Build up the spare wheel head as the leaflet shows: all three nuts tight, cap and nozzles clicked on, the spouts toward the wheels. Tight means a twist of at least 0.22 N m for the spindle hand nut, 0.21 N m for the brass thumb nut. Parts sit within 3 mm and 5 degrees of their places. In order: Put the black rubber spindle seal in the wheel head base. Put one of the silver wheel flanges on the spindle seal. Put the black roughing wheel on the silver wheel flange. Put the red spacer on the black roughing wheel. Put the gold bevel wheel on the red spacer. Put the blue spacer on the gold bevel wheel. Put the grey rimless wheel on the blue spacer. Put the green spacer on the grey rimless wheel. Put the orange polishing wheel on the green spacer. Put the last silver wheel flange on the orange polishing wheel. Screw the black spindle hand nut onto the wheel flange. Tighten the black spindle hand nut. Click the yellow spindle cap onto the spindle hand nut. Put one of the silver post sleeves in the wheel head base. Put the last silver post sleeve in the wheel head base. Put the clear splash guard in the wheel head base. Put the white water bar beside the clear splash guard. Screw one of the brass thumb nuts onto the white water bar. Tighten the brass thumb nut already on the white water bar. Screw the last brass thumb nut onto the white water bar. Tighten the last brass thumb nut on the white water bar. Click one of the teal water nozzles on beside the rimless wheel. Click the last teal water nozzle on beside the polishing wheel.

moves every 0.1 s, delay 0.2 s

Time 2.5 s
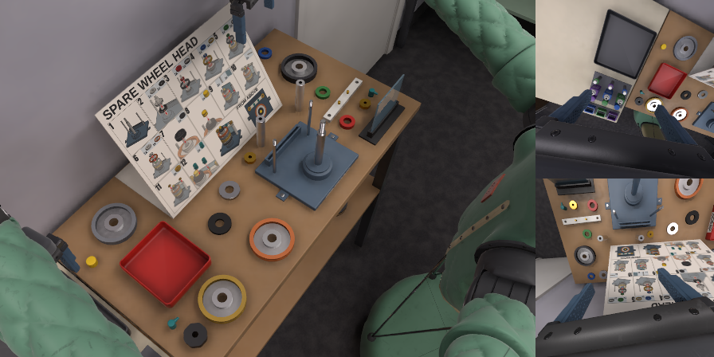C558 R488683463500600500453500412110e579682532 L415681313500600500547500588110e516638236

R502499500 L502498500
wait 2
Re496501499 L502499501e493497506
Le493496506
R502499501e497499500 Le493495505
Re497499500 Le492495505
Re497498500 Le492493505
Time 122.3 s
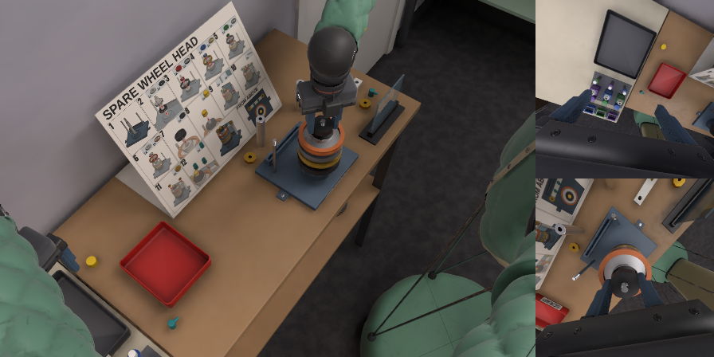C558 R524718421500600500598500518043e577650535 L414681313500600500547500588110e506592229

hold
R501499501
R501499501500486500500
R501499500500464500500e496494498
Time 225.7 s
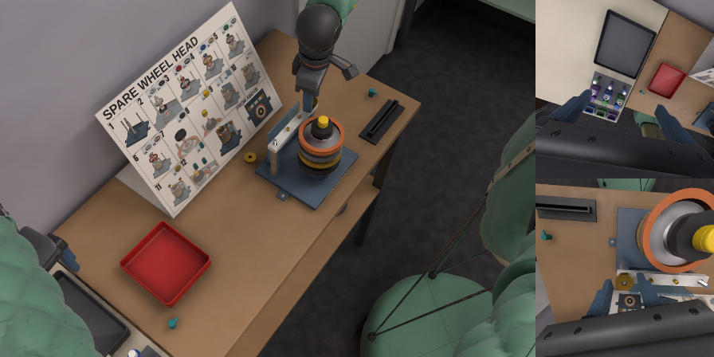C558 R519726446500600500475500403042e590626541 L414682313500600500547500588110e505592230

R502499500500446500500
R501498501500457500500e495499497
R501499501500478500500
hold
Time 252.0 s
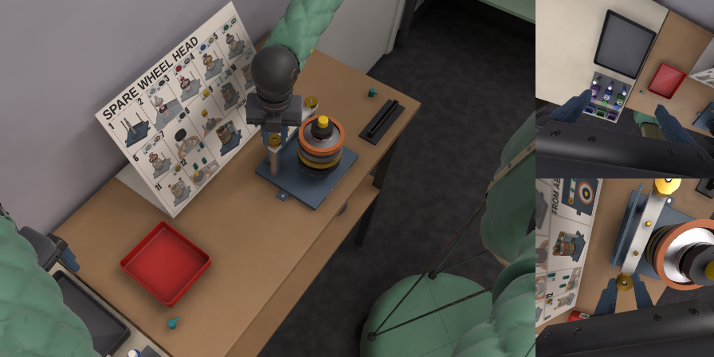C558 R498726418500600500600500492031e565658525 L414682313500600500547500588110e505591230

R502498500500491500500
R502498500500470500500
R501498500500454500500e494491496
R501498500500448501500
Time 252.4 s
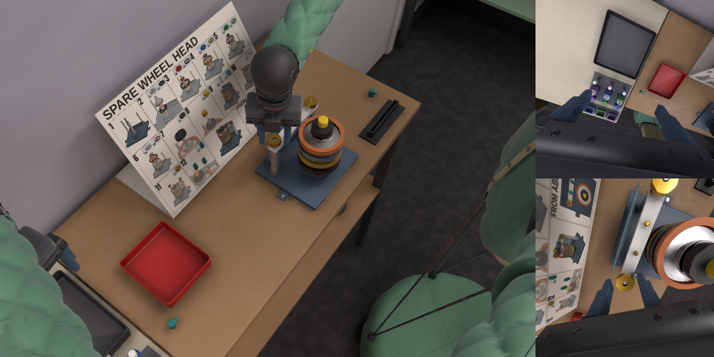C558 R498726418500600500600500495042e565658525 L414682313500600500547500588110e505591230

R501498500500447501500
R502499501500447500500
R502498501500447500500e494492495
R501498501500446500500
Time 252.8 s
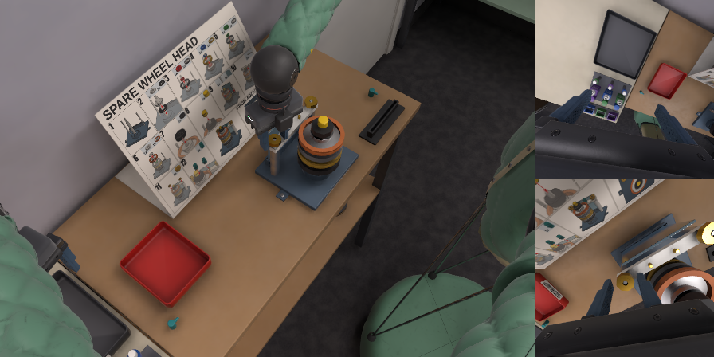C558 R498726418500600500577500564042e565654525 L414682313500600500547500588110e505591230

R501498500500447500500
R502499500500446500500
R502498501500447500500e496494497
R502498501500446500500
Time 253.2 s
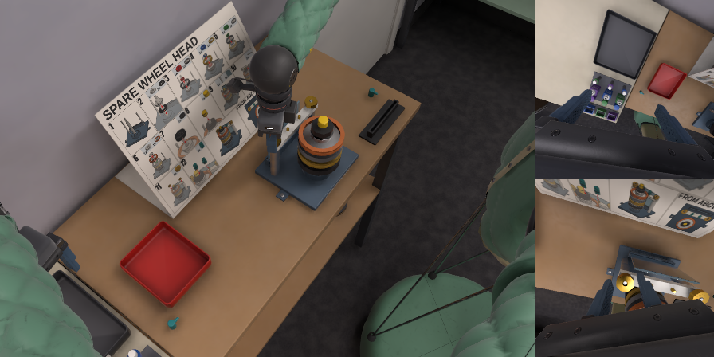C558 R498726418500600500507500600042e564651524 L414682313500600500547500588110e505591230

R501498500499447500500
R501499500499448500500e497496498
R501499501500447500500
R502498500500446500500
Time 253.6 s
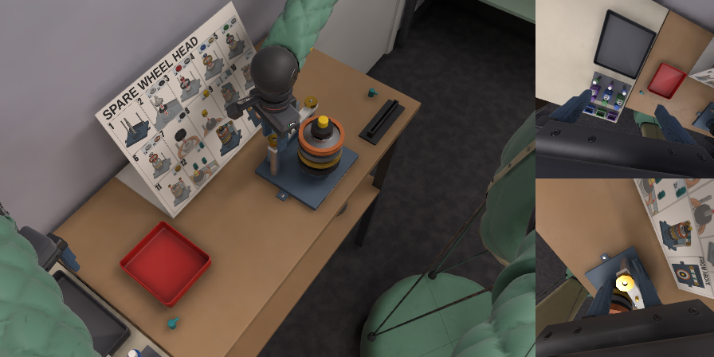C558 R498726418500600500433500574042e563648524 L414682313500600500547500588110e505591230

R501498500500446500500
R501499500500447500500e496496497
R502499500499446500500
R502498501499446500500
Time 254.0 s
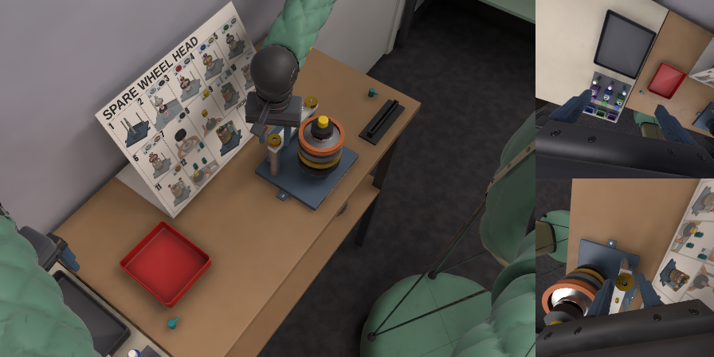C558 R498726418500600501400500503042e563645524 L414682313500600500547500588110e505591230

R502499501500446500500e496496497
R501499500500448500500
R501498500500446500500
R501498500500446500500
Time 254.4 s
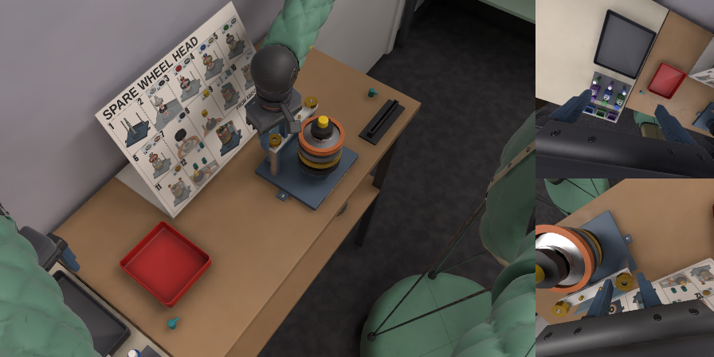C558 R498726418500600500429500429042e563642524 L414682313500600500547500588110e505591230

R502498500500446500500e495497495
R502499500500447500500
R502499501500446500500
R501498501500451500500e497498498
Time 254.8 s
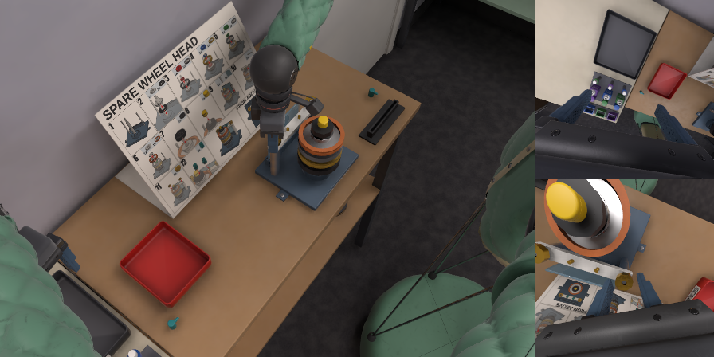C558 R498726418500600500502500400042e562640523 L414682313500600500547500588110e505591230

R501499500500469500500
hold
R502499500
hold
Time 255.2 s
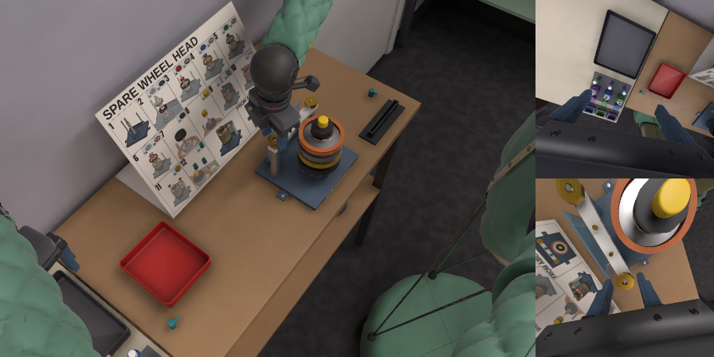C558 R498725418500600500564500423042e562638523 L414681313500600500547500588110e505590230

hold
hold
R501499501499500500460
R501499500499500500460
R502499500500500501460
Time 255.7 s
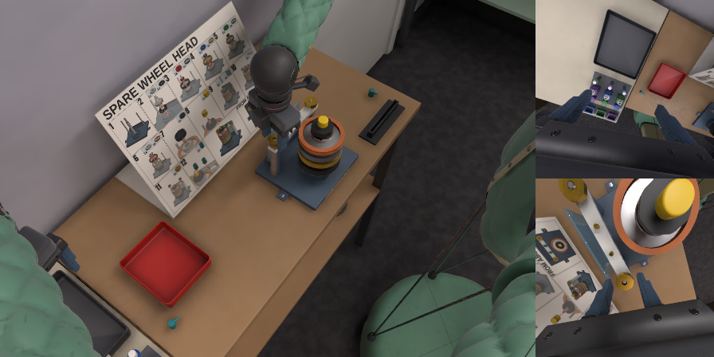C558 R498725418500600500564500424042e562638523 L414682313500600500547500588110e505591230

R502499500500500501473
hold
hold
R502499500500512500500
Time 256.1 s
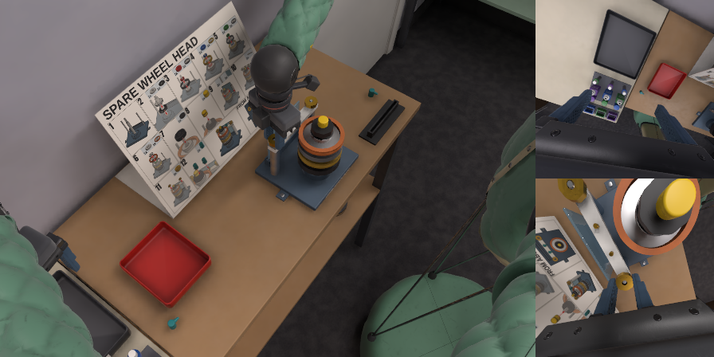C558 R498726418500600499565500424027e562639523 L414682313500600500547500588110e505591230

R501499500500533500500
R502499500500549500500e496505496
R502499500500554500500
R502499500500554500500
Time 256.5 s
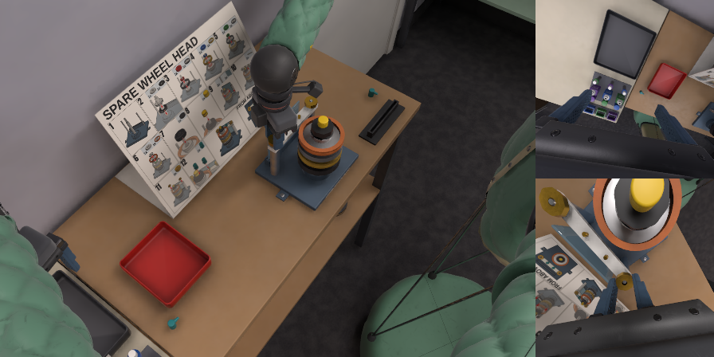C558 R498726418500600500537500407027e562640523 L414682313500600500547500588110e505591230

R502499500500553500500
R502499500500553500500e497508498
R502499500500554500500
R502499499500554500500
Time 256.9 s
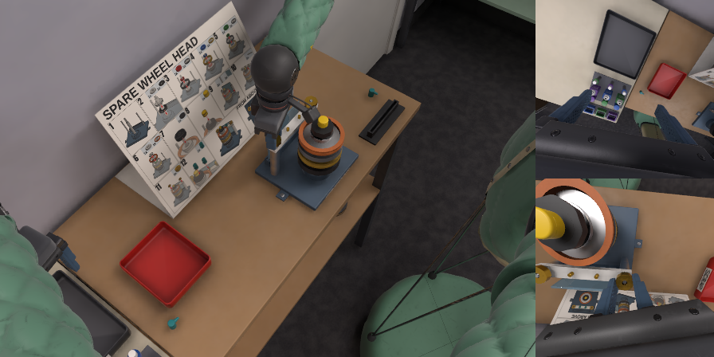C558 R498726418500600500458500409027e563641523 L414682313500600500547500588110e506591230

R502499499500554500500e496507496
R501499499500554500500
R501499499500554500500
R501499499500555500500e497510497
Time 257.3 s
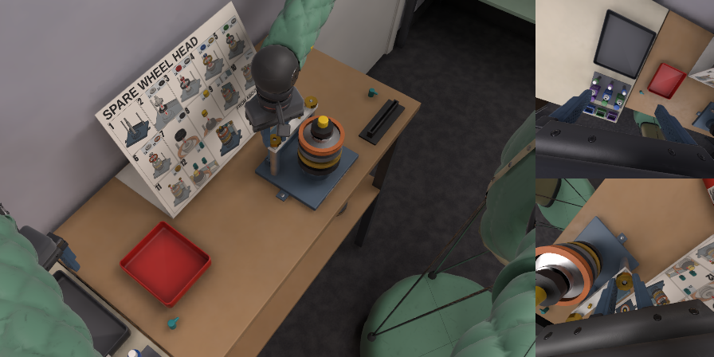C558 R498726418500600500405500468027e563643524 L414681313500600500547500588110e505591230

R501499499500553500500
R501499499499553500500
R500499499499554500500e498508498
R500499499500555500500
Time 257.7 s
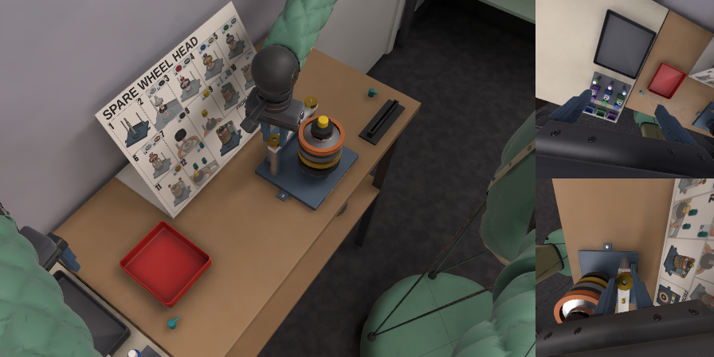C558 R498726418500600501412500547027e563646524 L414682313500600500547500588110e505591230

R500499499500555501500
R500499499500553501500
R500499500500554501500
R500499500500555501500e498510497
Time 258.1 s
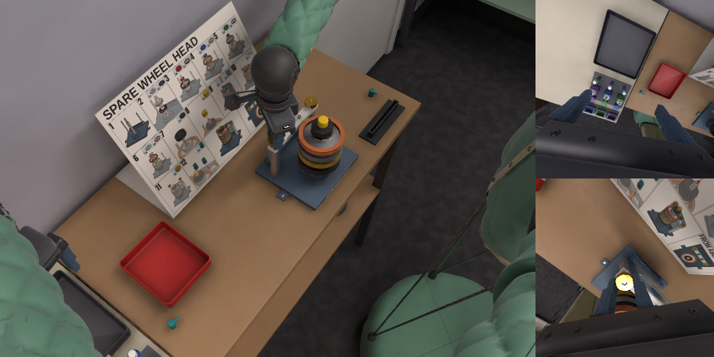C558 R498726418501600501474500596027e563648524 L414682313500600500547500588110e505591230

R500499500500555501500
R500499500500554501500
R500499500500553501500e499511498
R500499500500553501500
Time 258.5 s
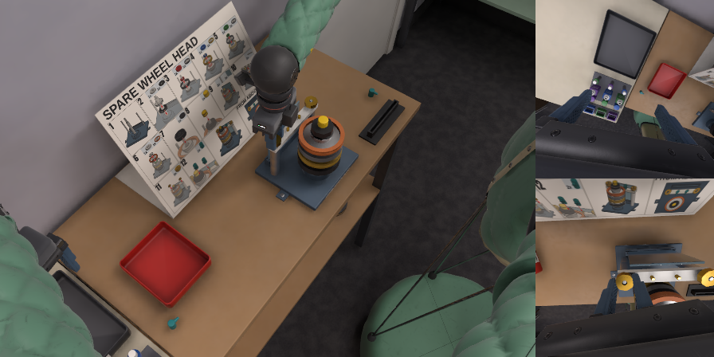C558 R498726418501600500553500585027e564652524 L414682313500600500547500588110e505591230

R500499500500555500500
R500499500500551500500e498509497
R500499501501538500500
R501499501501523500515
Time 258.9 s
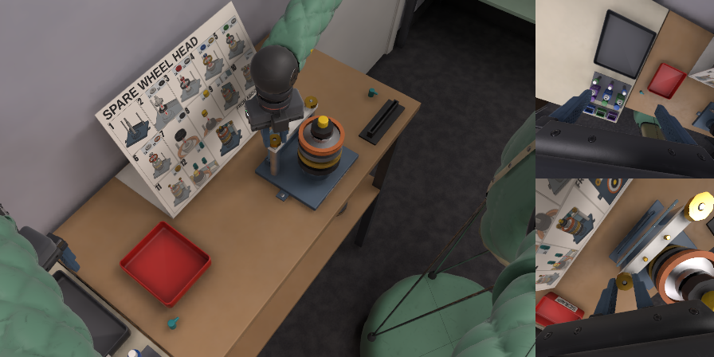C558 R498726418500600499598500522027e565657525 L414682313500600500547500588110e505591230

R501499501500510500500
R501499501500503500500
hold
R502498500500495500500
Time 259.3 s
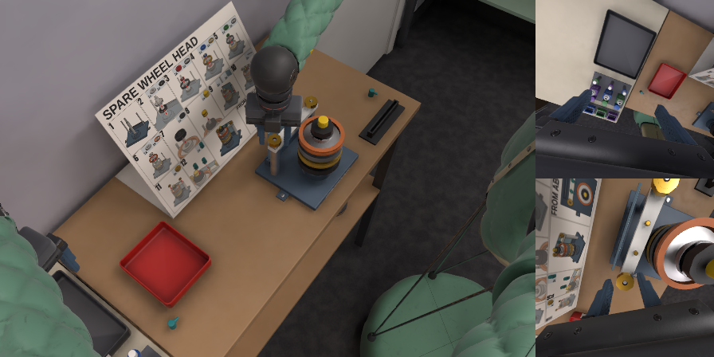C558 R498726418500600499600500492042e565658525 L414682313500600500547500588110e505591230

R502498500500475500500
R501498500500456501500
R501498500500448501500e495491497
R502498501500446500500
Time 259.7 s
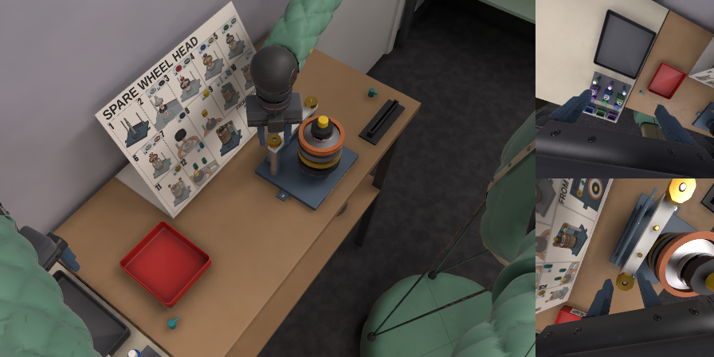C558 R498726418501600500599500516042e565657525 L414682313500600500547500588110e505591230

R502498500500447500500
R501499500500448500500
R501498501500447500500e495494496
R501498501500447500500
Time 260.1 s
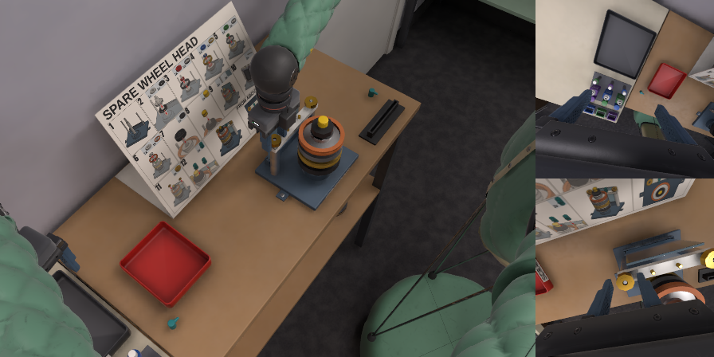C558 R498726418500600500556500583042e564653524 L414682313500600500547500588110e505591230

R502498501500447500500
R502499500500447500500e495495496
R501498500499447500500
R501498500499447500500
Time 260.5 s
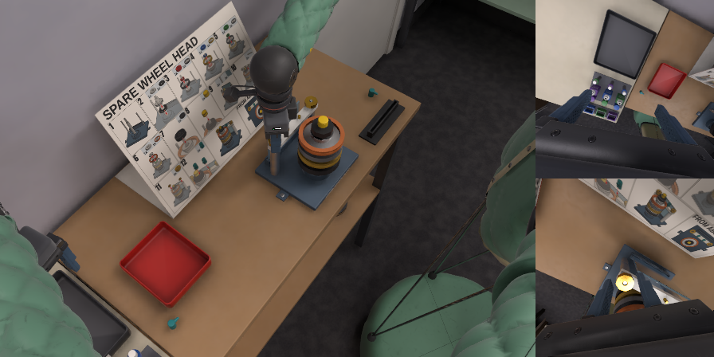C558 R498726418501600501479500598042e564650524 L414682313500600500547500588110e505591230

R502499501500448501500e497494498
R502499501500447501500
R501498500500447500500
R501498500500446500500
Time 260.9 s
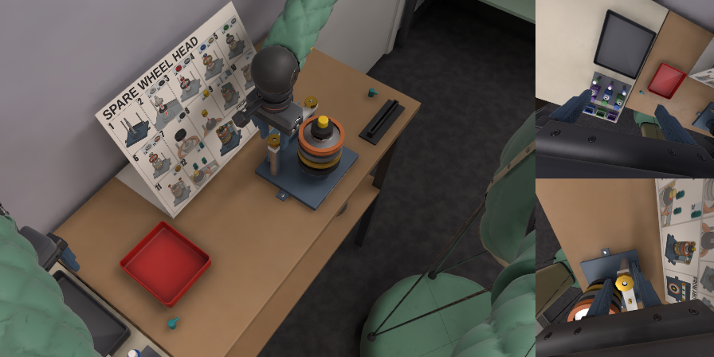C558 R498726418500600500415500553042e563646524 L414682313500600500547500588110e506591230

R502499500500446500500e495496495
R502499501500446500500
R501498501500447500500
R502500500500447500500
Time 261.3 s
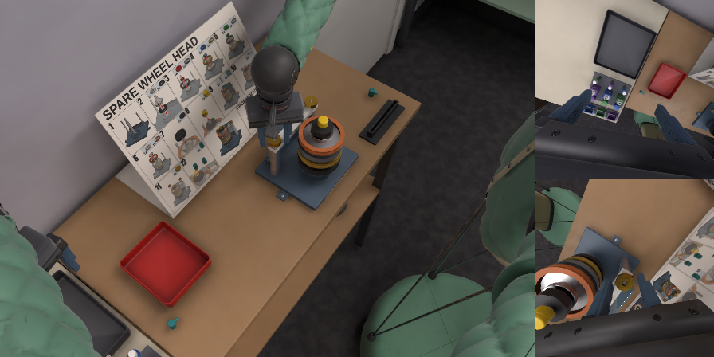C558 R498725418500600500403500474042e563644524 L414681313500600500547500588110e505591230

R501498500500446500500
R501499500500447500500e496496496 Le494500508
R502498500500447500500
R502498500500446500500
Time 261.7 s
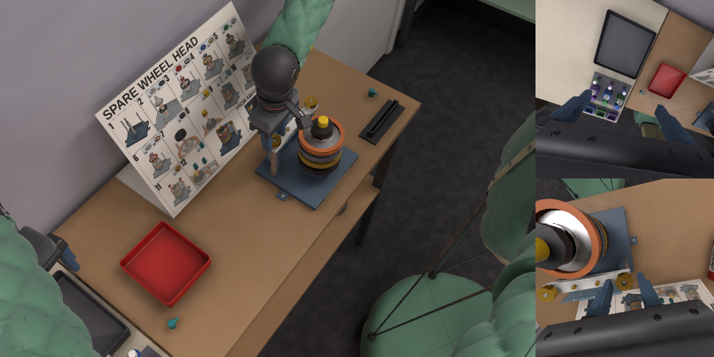C558 R498726418500600500451500413042e562642523 L414682313500600500547500588110e505590230

R502498500500447500500
R501499501500447500500
R501499501500448500500e495498495
R501499500500464500500
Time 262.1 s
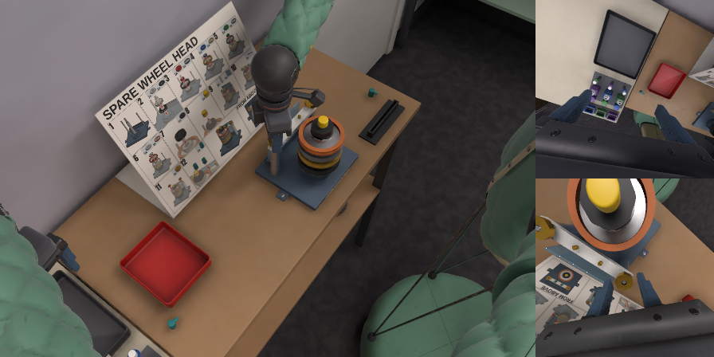C558 R498725418500600500529500404042e562640523 L414682313500600500547500588110e505591230

hold
R502498500500498500500
hold
R502498501500500500460
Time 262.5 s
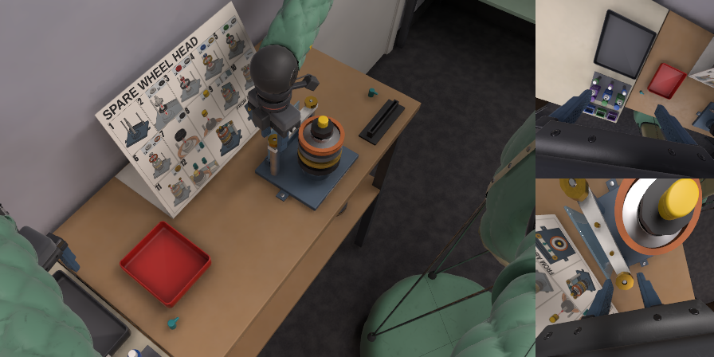C558 R498726418500600500566500425042e562638523 L414682313500600500547500588110e505591230

R501499501500500500460
R501499500500500500460
R501499500500500500472
R501499500500502501500
R501499500500519501500
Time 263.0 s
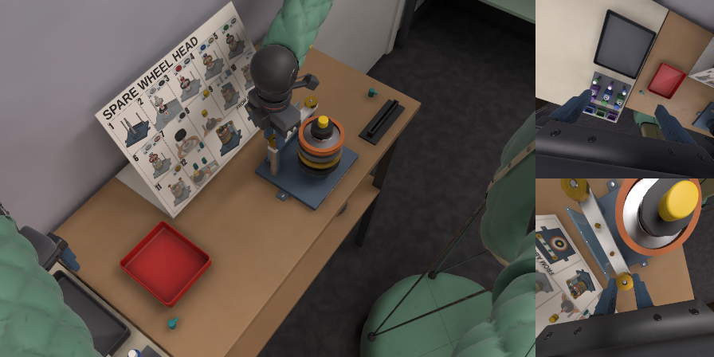C558 R498726418500600500566500425027e562638523 L414682313500600500547500588110e505591230

R501499500500540500500
R501499500500551500500e496505496
R501499500500553500500
R501499500500553500500
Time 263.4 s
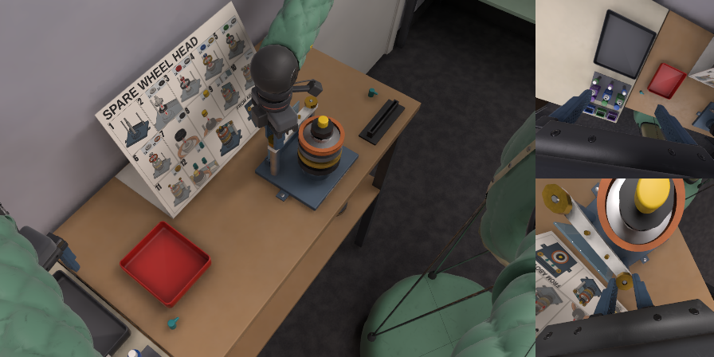C558 R498726418500600500541500409027e562640523 L414682313500600500547500588110e505591230

R501499500500554500500
R501499500500554500500
R501499500500554500500e496506497
R501499500500553500500
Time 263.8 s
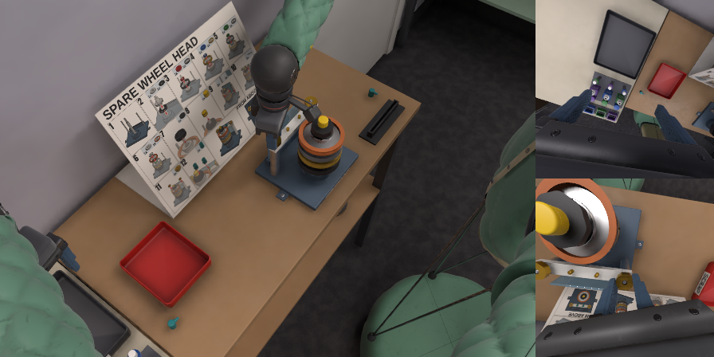C558 R498726418500600500463500407027e562641523 L414682313500600500547500588110e506592230

R501499499500554500500
R501499499500554500500
R501499499500554500500
R501499499500555500500e497508497
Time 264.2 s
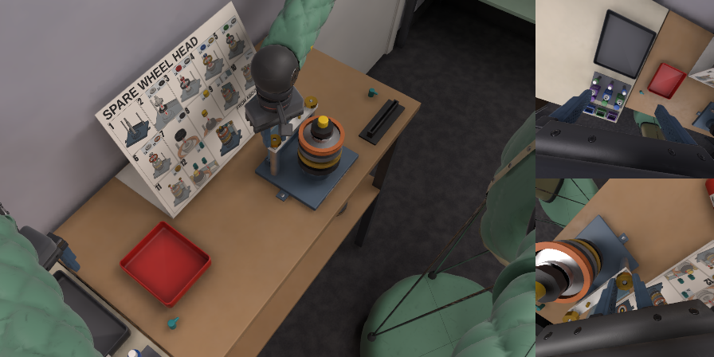C558 R498726418500600500407500463027e563643524 L415682313500600500547500588110e505591230

R501499499500554500500
R501499499500554500500
R501499499500553500500e498510498
R500499499500554500500
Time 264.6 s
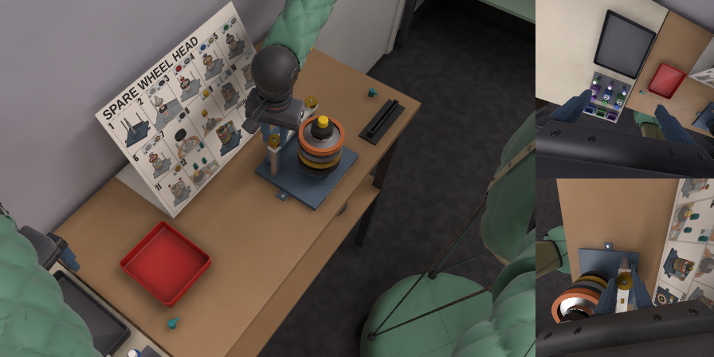C558 R498726418500600500410500543027e563646524 L414681313500600500547500588110e505591230

R500499499500555501500
R500499500500554501500e499508499
R500499500500554501500
R500499500500554501500
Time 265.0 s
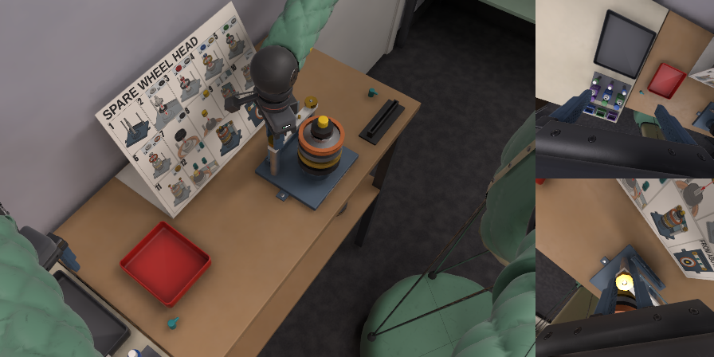C558 R498726418501600500468500595027e563649524 L414682313500600500547500588110e505591230

R500499500500555501500
R500499500500554501500e499510498
R500499500501555501500
R500499500501554501500
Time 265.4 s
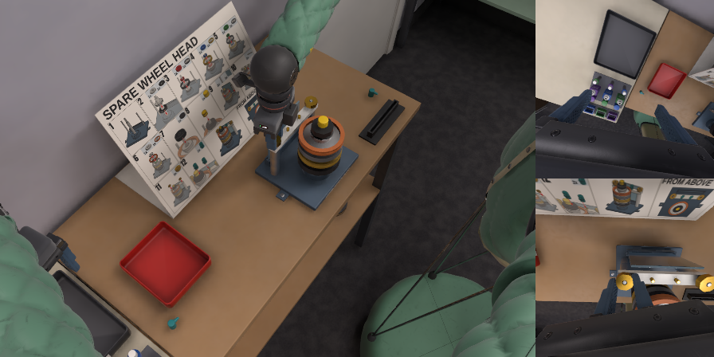C558 R498726418501600500546500589027e564653524 L414682313500600500547500588110e506591230

R500499500500553500500e499511498
R501499500500548500500
R501499500500534500500
R501499500500518500515
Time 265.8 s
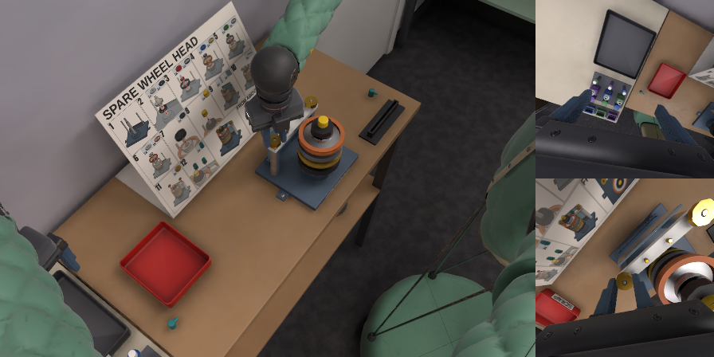C558 R498726418501600500596500527027e565656525 L414682313500600500547500588110e505591230

R501499500500508500500
hold
hold
hold
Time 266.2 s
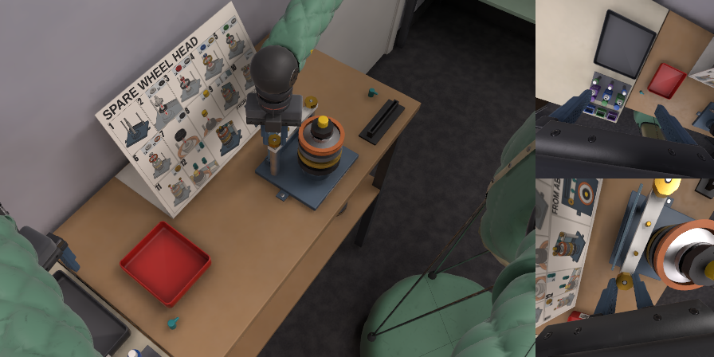C558 R498726418500600500600500493027e565658525 L414682313500600500547500588110e505591230

hold
hold
hold
R502498501500489501500
